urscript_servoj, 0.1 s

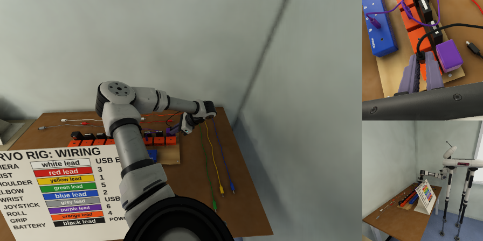R joints -32 104 114 109 102 104 -155, 710 23 921, 10 70 -71, 99 -16 -2, 11. Torso joints 684. Base. Camera 250 -3 1476, 69 -3 -72, -4 -100 0
servoj([-0.5657, 1.8227, 1.9950, 1.9044, 1.7816, 1.8129, -2.7019])
rq_move(230)
set_torso([0.684])
set_base([0.000, 0.000, 0.0000])

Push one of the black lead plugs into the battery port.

servoj([-0.5052, 1.8017, 2.0750, 1.8118, 1.7176, 1.7747, -2.8018])
rq_move(255)
set_torso([0.685])
